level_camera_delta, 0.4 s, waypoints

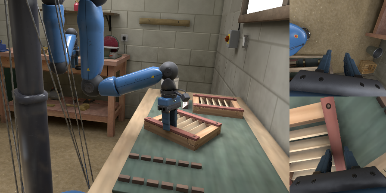R 126 387 866, 10 99 -9, -67 0 -74, 37. L -481 298 1631, -1 97 25, 19 -25 95, 37. Base. Camera 1388, 2 30 96, 100 -6 0

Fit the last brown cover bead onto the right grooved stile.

R500466500500500500500 L500500500 B500500500
